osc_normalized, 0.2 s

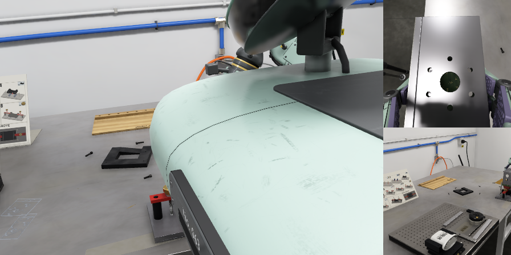R 543 -2 224, 0 51 -86, 100 -4 -2, 89. Base. Camera -179 238 516, 91 -24 -35, -27 -96 -6

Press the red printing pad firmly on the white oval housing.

[0.001, 0.003, -0.059, 0.000, 0.000, 0.000, -0.34, 0.000, 0.000, 0.000]
